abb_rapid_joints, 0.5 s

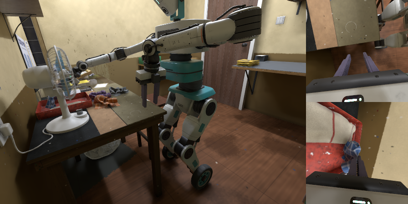R joints 70 39 -73 45 66 -27 -77, 798 -412 863, 82 -1 -58, 58 -1 82, 3. L joints 97 55 -103 119 95 -71 -28, 393 176 864, 0 -20 -98, -100 0 0, 50. Torso joints 320. Base. Camera 714 744 1134, -47 -79 -38, -84 53 -6
T_ROB_R: MoveAbsJ [69.7,38.5,-73.3,45.3,65.6,-27.4,-77.0], vmax, fine, tool0;
T_ROB_R: g_MoveTo 3.4;
T_ROB_L: MoveAbsJ [96.7,55.2,-103.3,118.8,95.3,-71.0,-28.2], vmax, fine, tool0;
T_ROB_L: g_MoveTo 50.4;
Set_torso [320.0];
Set_base [0.0,0.0,0.0];

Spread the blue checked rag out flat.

T_ROB_R: MoveAbsJ [67.8,44.6,-74.0,56.2,61.7,-32.6,-70.4], vmax, fine, tool0;
T_ROB_R: g_MoveTo 3.9;
Set_base [-0.2,0.0,0.0];
